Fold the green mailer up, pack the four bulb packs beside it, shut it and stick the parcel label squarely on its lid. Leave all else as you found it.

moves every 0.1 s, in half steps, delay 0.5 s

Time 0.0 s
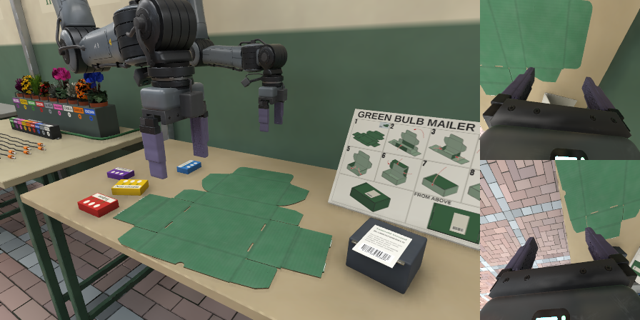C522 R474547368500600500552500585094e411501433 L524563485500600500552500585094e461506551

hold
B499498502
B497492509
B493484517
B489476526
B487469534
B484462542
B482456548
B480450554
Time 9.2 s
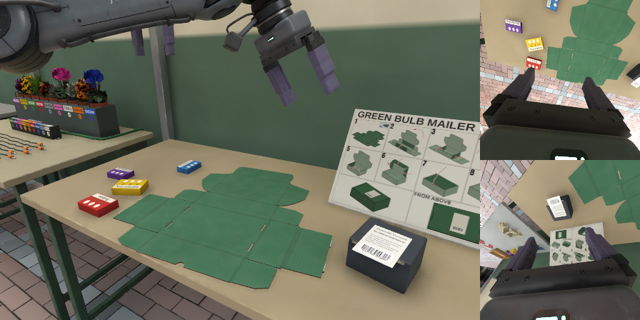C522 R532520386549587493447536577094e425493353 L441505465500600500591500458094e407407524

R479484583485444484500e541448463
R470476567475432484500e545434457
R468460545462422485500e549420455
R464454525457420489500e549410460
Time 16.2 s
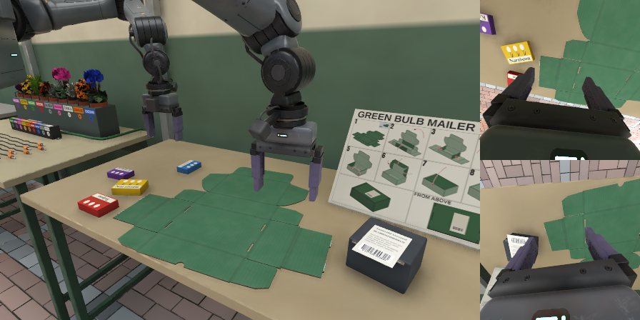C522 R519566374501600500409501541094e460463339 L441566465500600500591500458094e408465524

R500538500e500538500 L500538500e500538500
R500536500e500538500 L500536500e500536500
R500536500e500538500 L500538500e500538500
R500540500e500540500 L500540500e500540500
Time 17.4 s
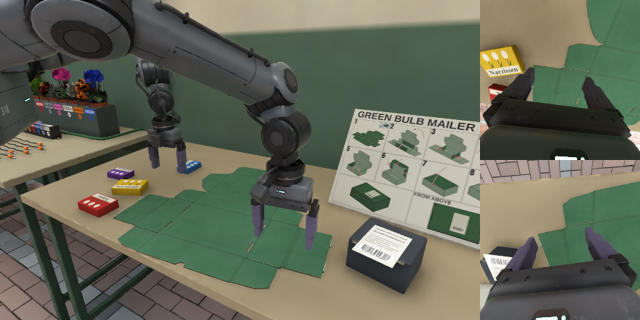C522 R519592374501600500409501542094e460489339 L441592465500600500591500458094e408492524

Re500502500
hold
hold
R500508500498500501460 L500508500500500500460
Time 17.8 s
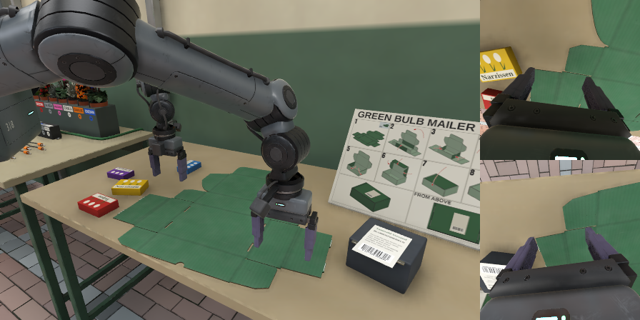C522 R519598374501600500409501542094e459496339 L440598465500600500591500458094e407499524

R500516500498500501460e504520500 L501514502500500500460
R500522500500500500460 L501520502500500500460
R500524500 L500524500
R503526501499500498460e504526499 L502526499500500500460
R503528501499500498460e504536494 L503528501500498500460
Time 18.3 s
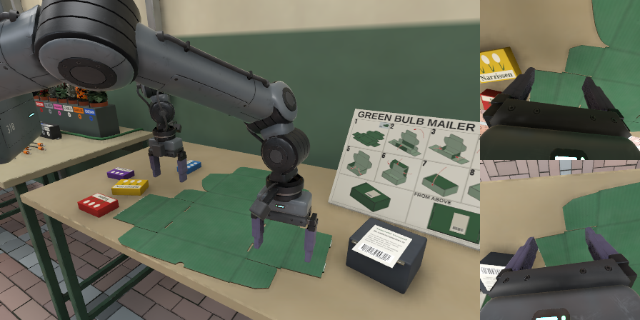C522 R519598374501600500409501542094e459497339 L440598465500600500591500458094e407500524

R502528499500500500460e504530499 L501528502500498500460
R500524500500500500460e503524503 L501524502500500500460
R501520502500500500466e503520501 L500522500
R500520500e502518499 L500520500
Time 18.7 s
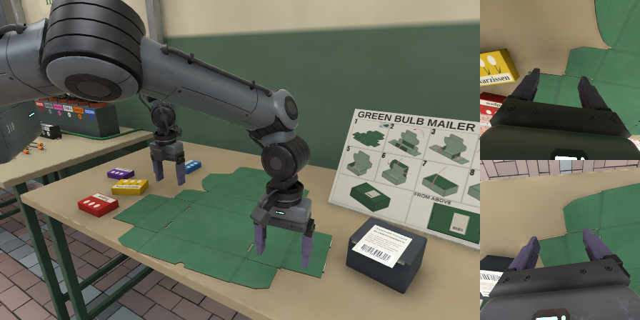C522 R519602374500600500409501541077e460501339 L441602465500600500591500458068e408503524

R500522500 L500520500
R499524498 L500522500
R500522500 L500522500
R500516500 L500518500
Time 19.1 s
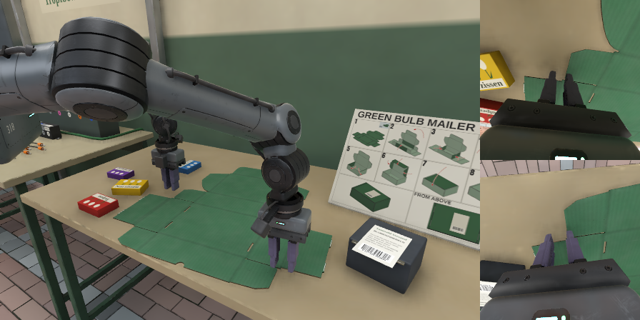C522 R520608374501600499409501541020e461507339 L441608466500600500591500459011e409506523

R501508502
hold
L500508500500500500500
hold
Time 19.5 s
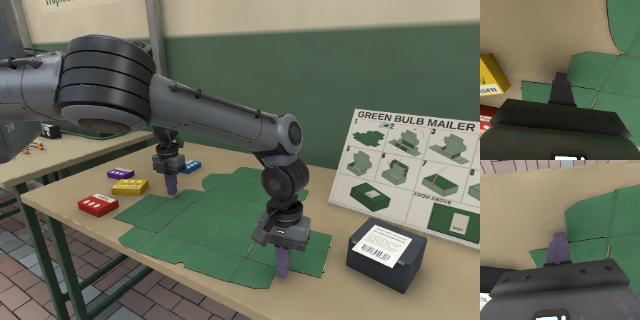C522 R519613374501600499409501542000e461511340 L441613466500600500591500459000e410509523

R498508501 L502506499
R493506498499502498500 L503504497500502500500
R483504494500506500500 L506502493500506500500
R468502483498510501500 L510502494499510498500
R457502467498514501500 L510502498499514498500
R449504457501518502500 L513502501500518500500
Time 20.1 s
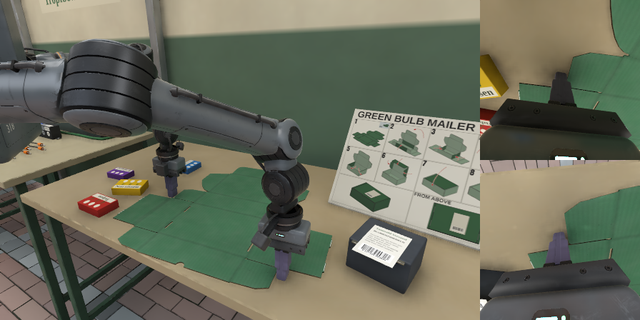C522 R519614374501600499409501542000e461512340 L441614466500600500591500459000e410510522

R447504456501520502500 L518502502500518500500
R447502458498518501500 L522502500499518498500
R452502465498516501500e477494453 L516502498499516498500
R466502474501510502500 L514502497499512498500e504492494
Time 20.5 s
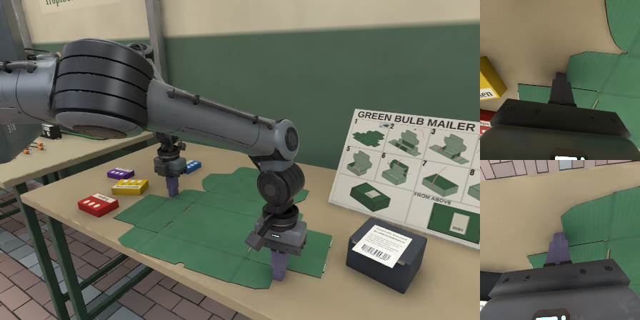C522 R517614372501600499411502545000e461511336 L442614465500600500589500455000e411510521

R478502481501506502500 L512502498499508498500
R489502489
L501502497
hold
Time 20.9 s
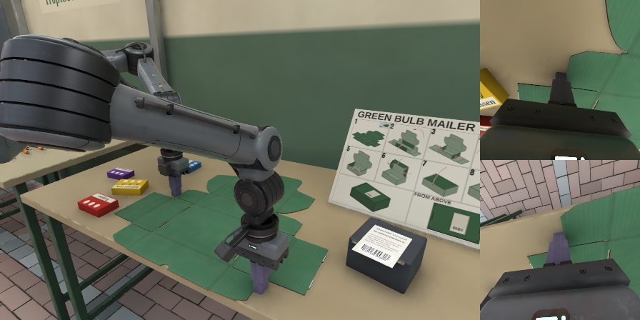C522 R506614364502600499418502557000e455511322 L444614466499600501582501443000e411509520

hold
R498498494 L500498504
R498490490 L499490509
R502476489 L497476510
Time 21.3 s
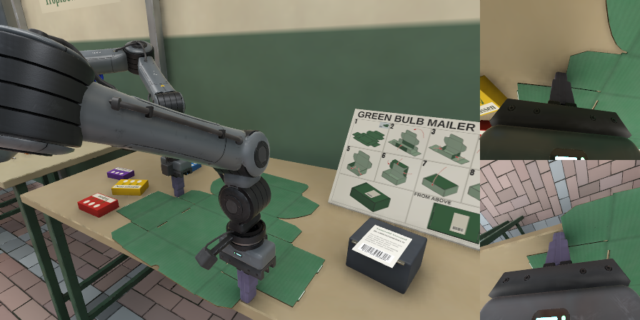C522 R501614360501600499421502562000e453509316 L446614466500600500579501438000e412508519

R505464496500502500540 L500464506500500500540
R516472519501500502540 L506470500499500498540
R525488542501500502540 L511484496497498497540
R535494562501500502540 L515490494496498495540
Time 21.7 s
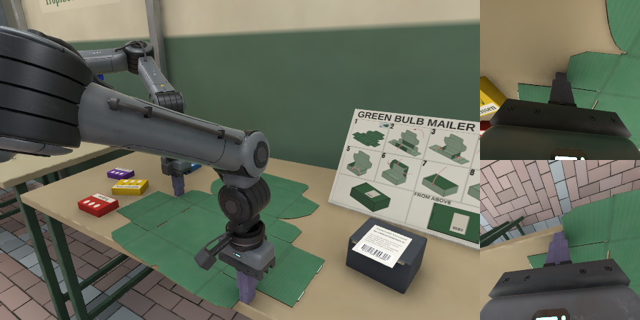C522 R500614359501600499421501562000e453509316 L446614466500600500579500438000e412508519

R540494575503498503540 L518488491496498495540
R543492578503498503530 L521488488495498493531
R545492577501498504500 L523492487495498493500
R544494580501498504500 L518506491
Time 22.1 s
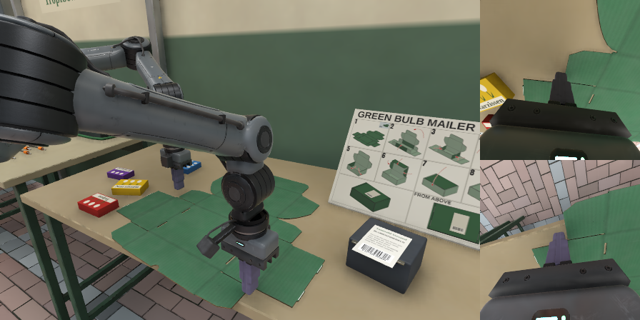C522 R503608361500600499421501562000e452507316 L447608467501600500579499438000e410504521

R543492582503500503500 L512518493
R544492580503500503500 L505524496
R544494575 L501524497
R540500570503498501500e493526625 L500520500
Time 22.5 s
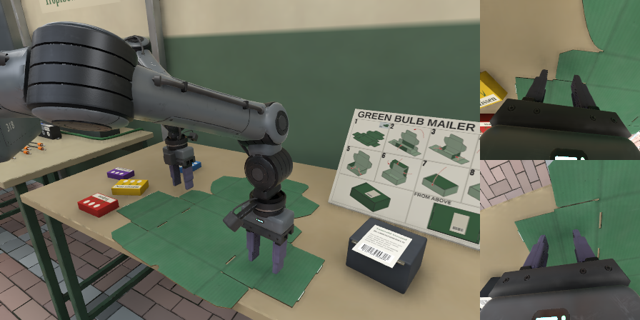C522 R512606377498600501421498561050e459508331 L451605465505600496580493440050e410504522

R536504565503500501500e481538628 L498516501
R528516549501500502500e475552608 L500514500e504504499
R515538527e481554561 L500512500
R505544507e491540521 L499510498
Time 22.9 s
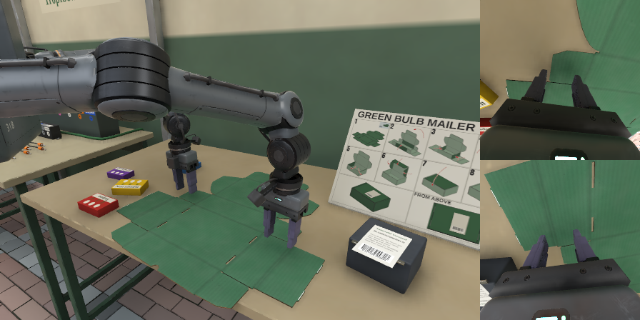C522 R521605394495600503421494561050e463511355 L453609463506600496580493440050e411506520

R501536497501500497500e495530504 L499510498
R504520499e498516501
R502508499
hold
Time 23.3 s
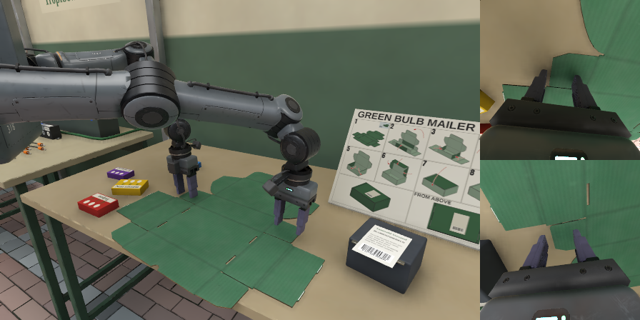C522 R528607407493600504420492560050e460520382 L454613464506600496580493440050e412508519

hold
R493506505500500500500 L509504495
R486504508 L516504487
R479504512501500502500 L521502483
